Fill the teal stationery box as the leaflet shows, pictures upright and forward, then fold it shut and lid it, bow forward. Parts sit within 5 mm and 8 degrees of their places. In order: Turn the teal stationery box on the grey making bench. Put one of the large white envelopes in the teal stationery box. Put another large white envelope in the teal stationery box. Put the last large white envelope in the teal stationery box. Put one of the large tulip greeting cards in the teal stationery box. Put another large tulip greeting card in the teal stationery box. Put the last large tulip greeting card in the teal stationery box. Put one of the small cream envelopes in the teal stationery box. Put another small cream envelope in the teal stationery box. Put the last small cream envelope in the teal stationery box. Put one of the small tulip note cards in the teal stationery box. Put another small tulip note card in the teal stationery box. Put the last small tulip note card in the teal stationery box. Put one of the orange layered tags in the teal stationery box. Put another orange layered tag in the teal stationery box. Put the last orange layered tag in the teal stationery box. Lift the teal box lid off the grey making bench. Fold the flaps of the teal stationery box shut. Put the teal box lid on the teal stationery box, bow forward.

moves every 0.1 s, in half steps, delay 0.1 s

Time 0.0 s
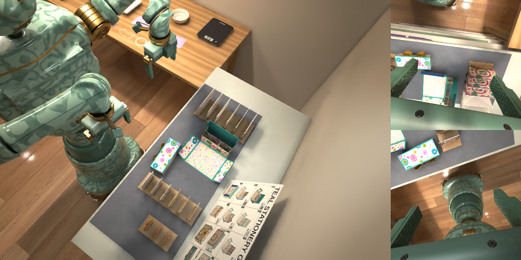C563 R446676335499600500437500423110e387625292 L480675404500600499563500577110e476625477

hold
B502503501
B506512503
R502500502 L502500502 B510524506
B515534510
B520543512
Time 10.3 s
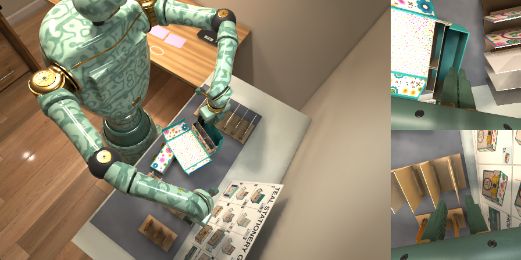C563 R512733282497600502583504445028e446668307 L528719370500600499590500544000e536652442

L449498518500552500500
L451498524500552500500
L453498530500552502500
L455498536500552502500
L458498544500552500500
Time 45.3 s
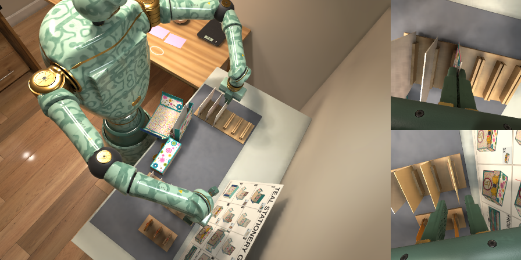C563 R512733283497600502583504445028e446668307 L554738410497600501583503444001e540667479

L500456500
L502440500
L502420498
L500406498
L490400498
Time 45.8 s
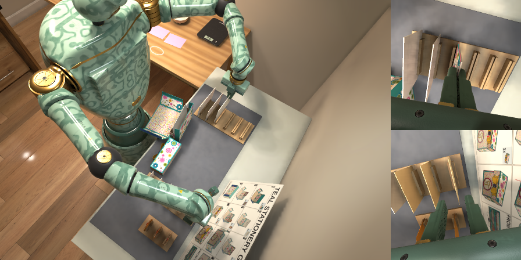C563 R512733283497600502583504445028e446668307 L555722410497600501583503444001e540657480

L476406495500498498500
L446424488500490494500
L419448483500486492500
L405462482498484490500
L403468482498484492500
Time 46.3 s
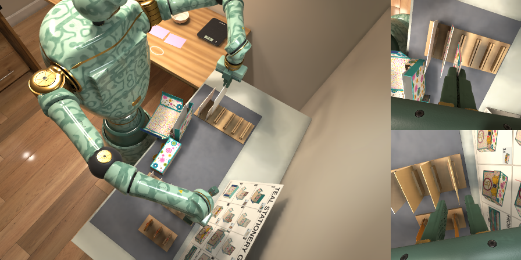C563 R512733283497600502583504445028e446668307 L541701407503600500587498451001e538645479

L401474482498486494500
L399478482498488494500
L397486482
L395492482500498500500
L403496482
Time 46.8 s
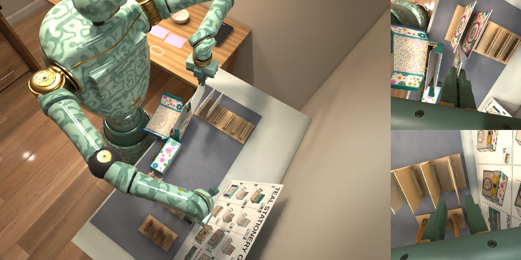C563 R512733283497600502583504445028e446668307 L511696401509600500591491460001e534633468

L413498482
L434500487
L458500492
L480500497
hold
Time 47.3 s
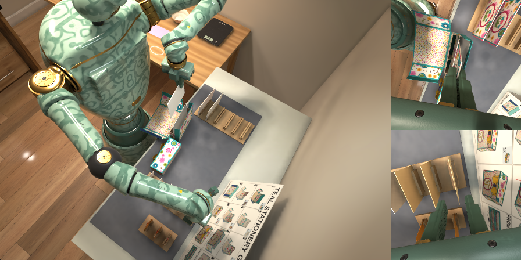C563 R512733282497600502583504445028e446668307 L496696398509600500591492460001e531627458

hold
L498510500
L500524500
L500544502
L500562502
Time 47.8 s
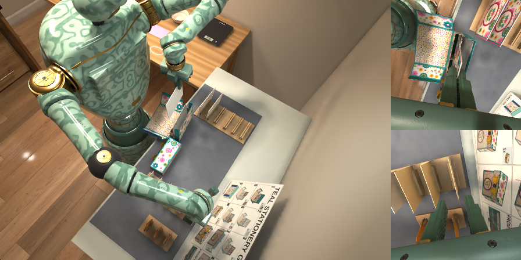C563 R512733282497600502583503445028e446668307 L496700398509600500591492460001e533631456

L500570502
L502568502
L508554498
L516534495
L524516491
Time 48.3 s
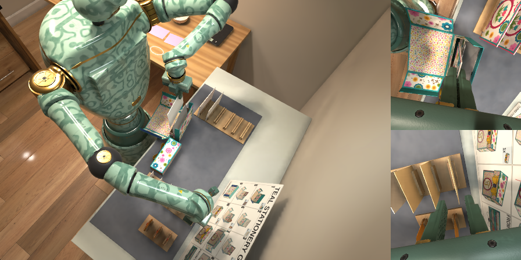C563 R512733282497600502583504445028e446668307 L498717398509600500591492460001e536642453

L528506489
L526502489
L522502491
L510510494
L500516498
